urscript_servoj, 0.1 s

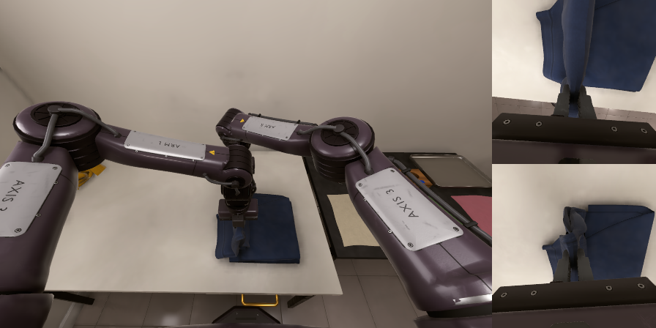R joints 93 -8 -115 47 -73 19 -33, 578 26 993, 0 0 -100, 1 -100 0, 10. L joints 99 16 -112 106 -70 2 0, 401 24 993, 0 0 -100, 2 -100 0, 12. Torso joints 840. Base. Head 0 46. Camera 138 1 1552, 69 0 -72, 0 -100 0
servoj([1.6270, -0.1412, -2.0146, 0.8221, -1.2655, 0.3397, -0.5808]) # right
rq_move(233) # right
servoj([1.7229, 0.2741, -1.9464, 1.8503, -1.2142, 0.0413, 0.0078]) # left
rq_move(227) # left
set_torso([0.840])
set_base([0.000, 0.000, 0.0000])
set_head([0.0011, 0.7987])

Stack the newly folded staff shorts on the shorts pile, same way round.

servoj([1.6339, -0.0794, -2.0014, 0.8937, -1.2608, 0.3142, -0.5751]) # right
rq_move(239) # right
servoj([1.7130, 0.2276, -1.9347, 1.8184, -1.2190, 0.0449, 0.0245]) # left
rq_move(235) # left
set_base([0.000, 0.000, -0.0001])
set_head([0.0012, 0.8005])
